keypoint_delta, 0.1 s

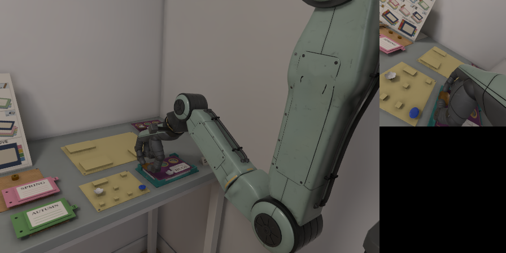R -99 431 717, -11 99 -9, -63 0 78, 12, tips 23 34 129, 23 77 131, 8 52 81, -13 50 72. Base. Camera 461, 3 37 93, 100 -8 0

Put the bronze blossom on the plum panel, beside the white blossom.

R525504504493500506508500487t500503499i501496499m500500500r500500500 B500500500
